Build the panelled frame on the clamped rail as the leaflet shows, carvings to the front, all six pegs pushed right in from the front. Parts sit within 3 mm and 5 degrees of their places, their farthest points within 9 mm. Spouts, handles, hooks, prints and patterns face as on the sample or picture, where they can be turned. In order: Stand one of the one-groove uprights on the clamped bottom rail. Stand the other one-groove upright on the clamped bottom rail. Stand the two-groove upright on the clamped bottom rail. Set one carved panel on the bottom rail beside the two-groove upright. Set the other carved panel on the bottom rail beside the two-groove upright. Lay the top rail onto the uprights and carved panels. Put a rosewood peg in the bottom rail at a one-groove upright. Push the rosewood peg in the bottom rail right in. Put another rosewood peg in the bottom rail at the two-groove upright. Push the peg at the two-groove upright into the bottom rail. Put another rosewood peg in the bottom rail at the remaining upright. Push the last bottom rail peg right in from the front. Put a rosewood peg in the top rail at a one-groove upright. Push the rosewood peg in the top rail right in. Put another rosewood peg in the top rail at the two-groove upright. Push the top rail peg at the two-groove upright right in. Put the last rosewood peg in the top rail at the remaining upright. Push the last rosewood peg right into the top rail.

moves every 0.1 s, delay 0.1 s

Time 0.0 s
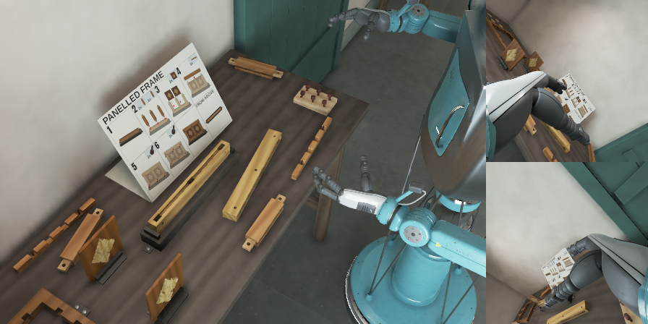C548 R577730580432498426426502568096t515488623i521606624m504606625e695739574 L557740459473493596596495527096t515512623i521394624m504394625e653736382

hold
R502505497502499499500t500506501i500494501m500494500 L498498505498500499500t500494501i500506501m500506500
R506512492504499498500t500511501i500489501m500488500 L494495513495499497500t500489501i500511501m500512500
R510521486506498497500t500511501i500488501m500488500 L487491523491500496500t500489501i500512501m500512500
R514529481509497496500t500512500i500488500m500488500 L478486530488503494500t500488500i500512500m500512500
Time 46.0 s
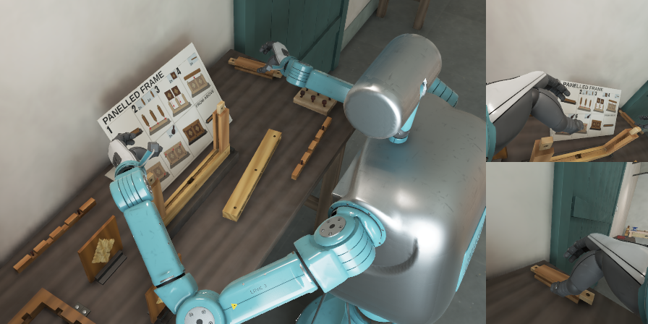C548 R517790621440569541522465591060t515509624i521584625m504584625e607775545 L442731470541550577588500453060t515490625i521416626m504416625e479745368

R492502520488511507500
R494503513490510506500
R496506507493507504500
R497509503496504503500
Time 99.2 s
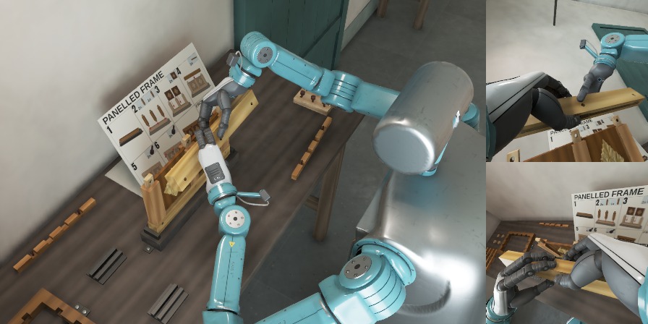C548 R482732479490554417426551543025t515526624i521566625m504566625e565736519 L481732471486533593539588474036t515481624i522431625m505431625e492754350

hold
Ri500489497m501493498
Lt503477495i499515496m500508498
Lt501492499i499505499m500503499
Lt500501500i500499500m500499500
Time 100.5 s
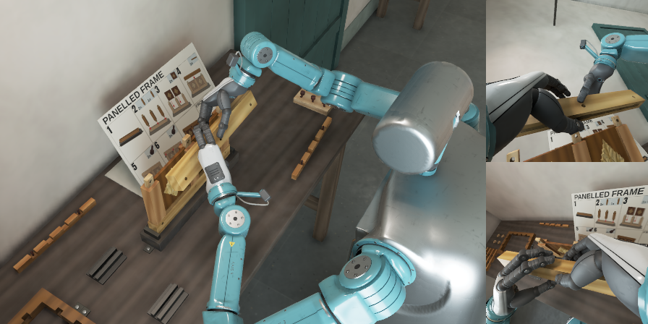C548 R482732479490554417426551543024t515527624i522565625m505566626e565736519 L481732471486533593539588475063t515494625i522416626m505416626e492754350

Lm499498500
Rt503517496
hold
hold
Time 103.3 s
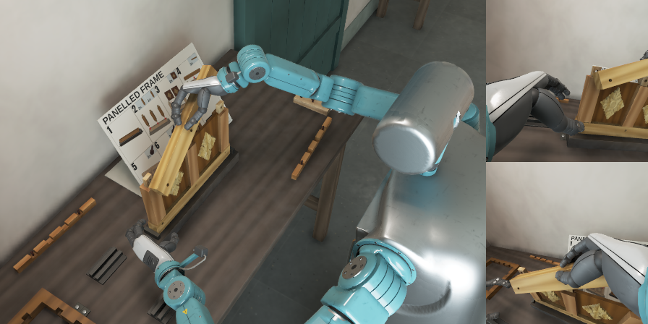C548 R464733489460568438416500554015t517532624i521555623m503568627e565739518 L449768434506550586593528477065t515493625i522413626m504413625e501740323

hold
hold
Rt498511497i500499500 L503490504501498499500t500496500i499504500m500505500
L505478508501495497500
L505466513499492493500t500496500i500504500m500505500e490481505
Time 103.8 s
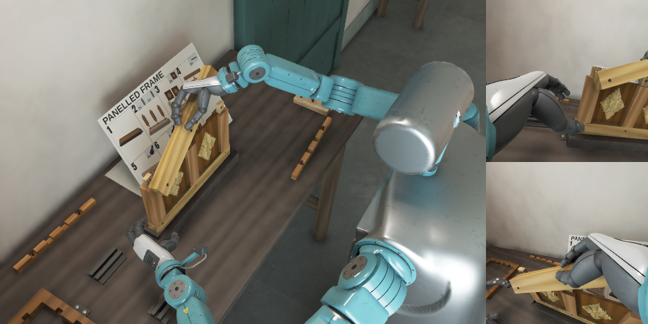C548 R464733489460568438416500554015t517532624i521555623m503568627e565739518 L449766434505550586594528478063t515493625i521414626m504414625e501740323

L502459517497490490500t500496500i500505500m500505500
Rt497511497m502484493 L496458522495492487500t500496500
L491462528493495484500t500496500i500503500
L486465532493499483500i500502500
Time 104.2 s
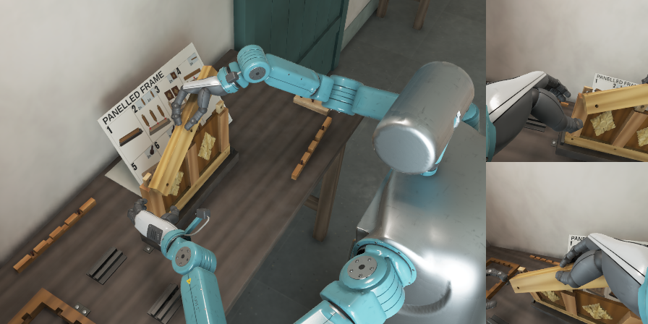C548 R464733489460568439416500554015t517532624i521555623m503568627e565739518 L450751441501553585598514490052t516488625i521420626m504421625e495733328

L484469534494503483500t500493499i500505499m500503499
L485474535495507484500t500499500i500501500m500501500
L488478534496509484500i500499500m500499500
Rt497512496i500501500 L493483532498511486500
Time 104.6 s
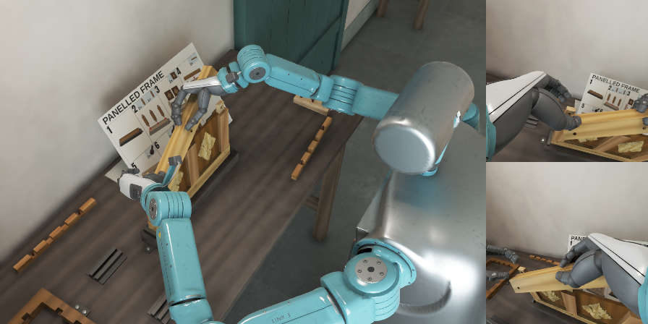C548 R464733489460568438416500554015t517531624i521555623m504568627e565739518 L445738455518559579598489486044t516482624i521424625m504423625e485727347

L498487530500513487500
L502491526501514488500
L506496522502514490500
L510500516504514492500
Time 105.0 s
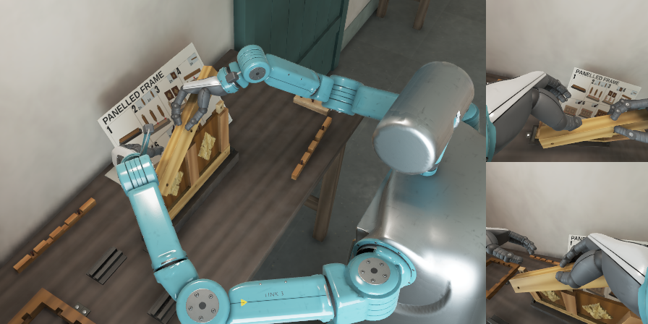C548 R464733489460568439416500554015t517531624i521555623m504568627e565739518 L445731467544554572590469468048t515484625i521422625m504422625e481723365

Rt496511497 L512504511504513493500
L511508508502508495500
L510511506501504497500
L507508503
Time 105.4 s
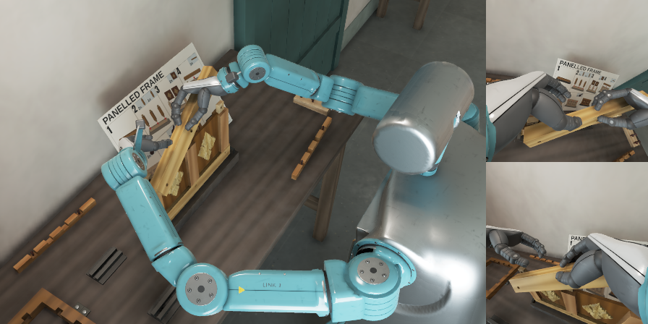C548 R464733489460568439416500554015t516531624i521555623m505568627e565739518 L450732472561546565579462452048t515484625i521422625m504421625e481726373

hold
L499501500
hold
hold
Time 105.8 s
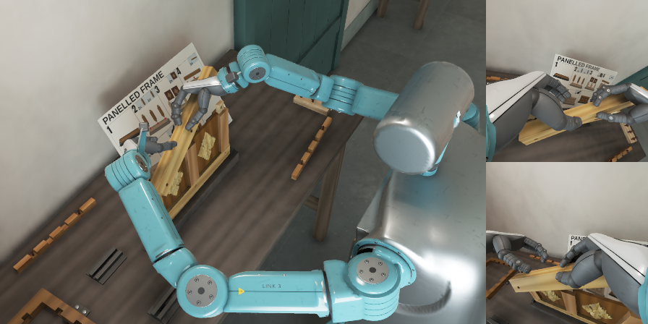C548 R464733489460568439416500554016t516531624i521555623m505568627e565739518 L452734473562545564578462451048t515484625i521422625m504421625e481727373

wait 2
L499500500
hold
L499500501
L499501501
Ri500502501
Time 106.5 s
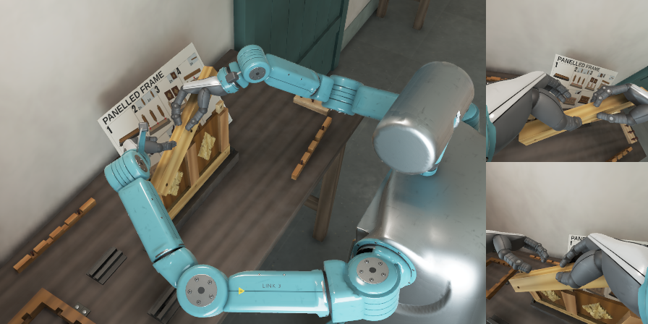C548 R464733489460568439416500554016t516531624i521555623m505568627e565739518 L452734473562545564578462451048t515484625i521422625m504421625e481727373

L501502500500500502500t500496500i500504500m500504500
L505505501501499505500e500501490
L509510503502498506500t500499500i500501500m500500501e500504487
L511515504502499505500t500495499i500503499m500501500
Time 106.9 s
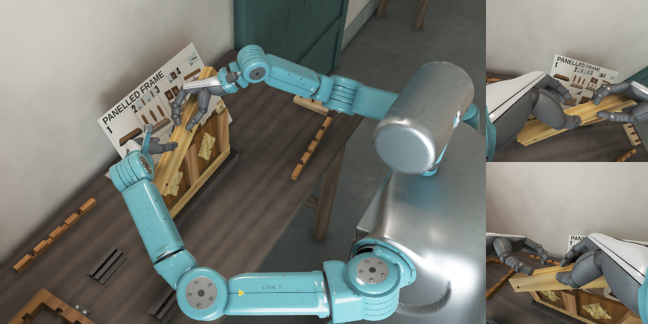C548 R464734489461568439416500554017t516531624i521557624m505568627e565739518 L453736473560547565580466451041t516481625i521425625m504425625e481727371

L511518505501500503500t500498500i500502500m500502500
L509518505t499496500i500504500m500505500
L506512504t499496500i500504500m500505500
L503506502t500496500i500504500m500505500
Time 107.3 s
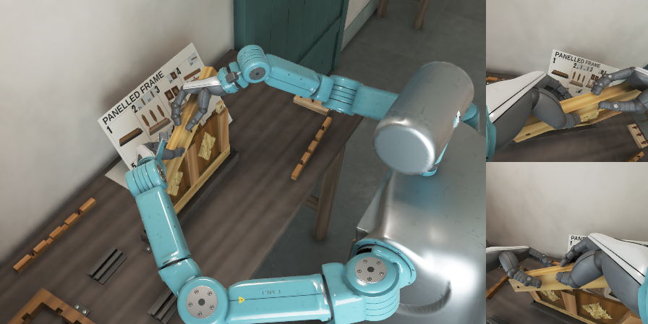C548 R464734489461568439416500554017t515531624i521557624m505568627e565739518 L457743475557548566582470451035t515478624i521428625m504427625e481731368

Lt500501500i500504500m500505500
Lt500501500i500504500m500505500
Li500504500m500505500
Li500504500m500505500
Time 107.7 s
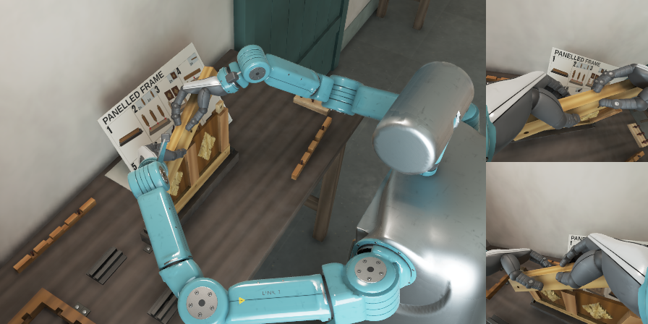C548 R464734489461568439416500554017t515531624i521557624m505568627e565739518 L458743476557548566582470451029t515478624i521433625m504434625e482732368

Li500504500m500502500
L500500500i500504500m500499500
Lt501494499i500502499m500502499
Lt501489498i500505498m500504498
Lt501486497i500508497m500506498
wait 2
Rt499506499m500492497
R499502500t500501500m500499500
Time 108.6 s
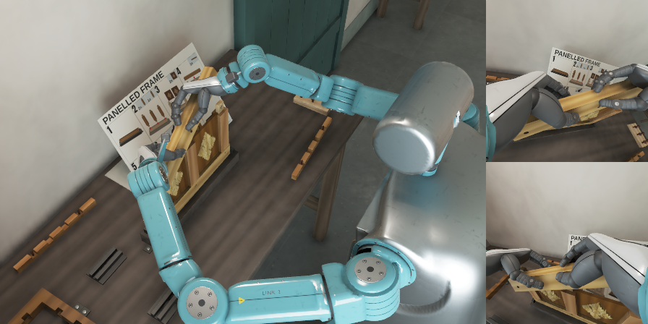C548 R464734489461568439416500554017t515530624i521557624m505568627e565739518 L458743476557548566582470451024t515475624i521436625m504436625e482732368

R499501500500500500500t500499500i500501500m500501500
R500500500t500499500i500502500m500502500
Rt500498499i500503500m500502499
Rt500498499i500504500m500503499
Rt500491500i500512501m500506499
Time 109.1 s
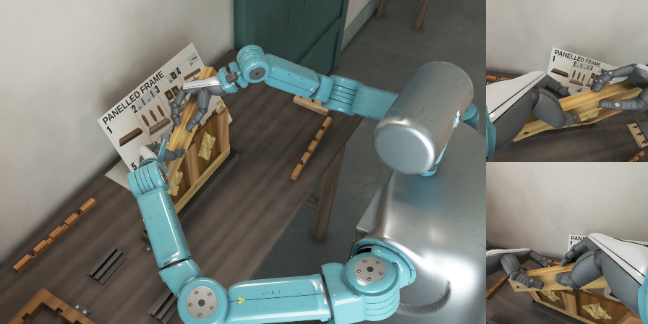C548 R464734489461568438416500554022t516528624i521559624m505570627e565739518 L458743476557548566582470451024t515475624i521436625m504436625e482732368

R500499500t500496500i500508501m500501499
R501498503501499497500t500493500i500511501m500504499
R501497507502498494500t500495501i500508501
R502496510503498493500i500507501
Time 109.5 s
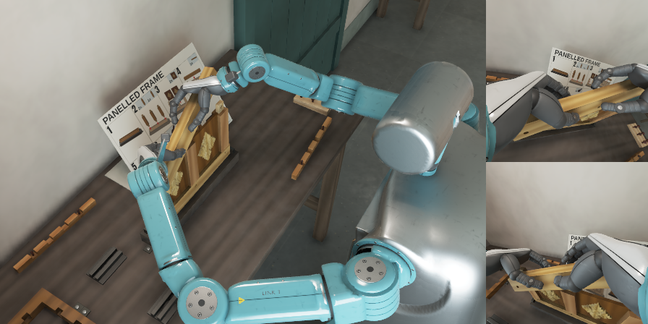C548 R464733489462569439416501554035t515522624i521569625m505574625e565738518 L458743476557548566582470451024t515475624i521436625m504436625e482732368

R502496510503498492500
R502496510503498492500
R502496510503497492500
R503496511503497492500
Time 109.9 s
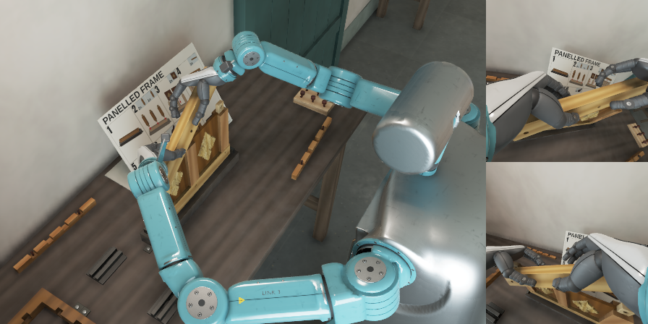C548 R465732494472575440414508551044t515517625i521576626m505577625e563731518 L458743476557548566582470451024t515475624i521436625m504436625e482732368

R503496511503498491500
R502496510503498491500
R502496510503498492500
R502496509502498493500
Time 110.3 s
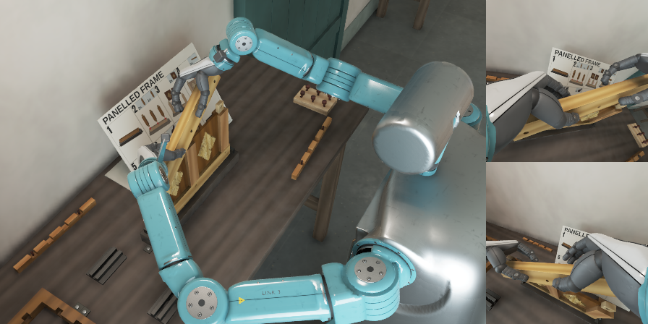C548 R467730498484580443414517548044t515517625i521576626m505577625e560722515 L458743476557548566582470451024t515475624i521436625m504436625e482732368

R502497508502498494500
hold
R500500501501500499500
R500500500
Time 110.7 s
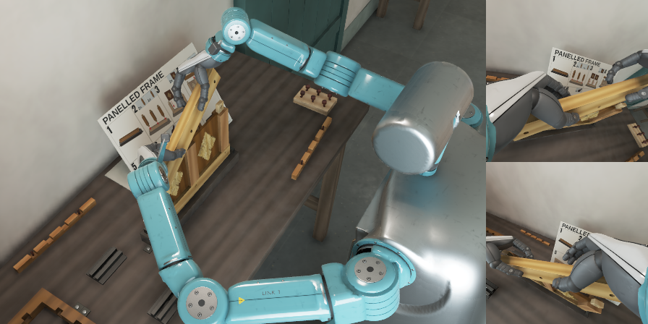C548 R468729501492583444415523546044t515517625i521576626m505577625e558716512 L458743476557548566582470451024t515475624i521436625m504436625e482732368

hold
R500501500
R502505501500500499500
R503509502499500498500t500505500i500497500m500498500
